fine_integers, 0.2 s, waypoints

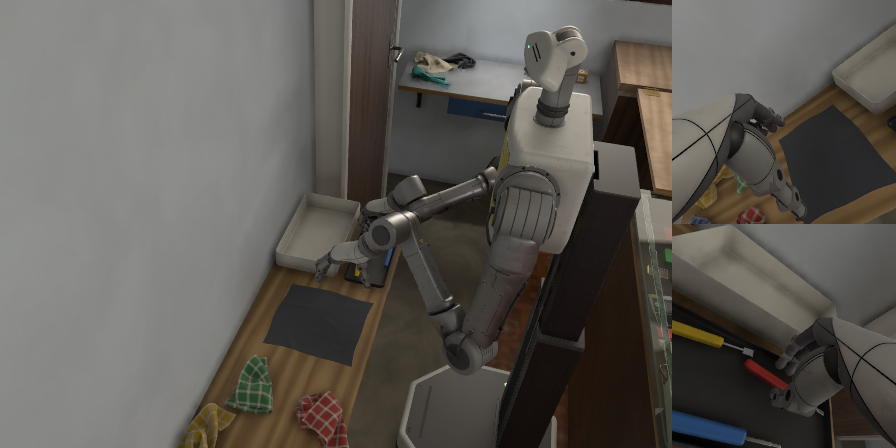R 474 -242 31, 0 0 -100, 99 -13 0, 28, tips 15 30 134, 25 74 135, 6 74 135, -11 72 131. L 458 164 226, 0 0 -100, -100 0 0, 104, tips 9 10 133, 25 -112 135, 6 -113 135, -11 -113 131. Base. Camera 178 1222 1371, 21 -72 -66, -96 -29 1
47443,-24236,3089,23630,20671,-19,2757,1526,3012,13351,2472,7408,13501,647,7370,13487,-1118,7242,13104,45833,16414,22604,22215,-22203,-44,10370,876,995,13308,2491,-11245,13485,649,-11260,13530,-1138,-11328,13128,0,0,0

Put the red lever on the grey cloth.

47439,-24286,2411,23801,20507,4,2539,1511,3136,13369,2473,7174,13511,626,7262,13491,-1121,7208,13105,45827,16431,22603,22216,-22205,-25,10370,876,995,13308,2491,-11245,13485,649,-11260,13531,-1139,-11328,13128,-1,-1,-5
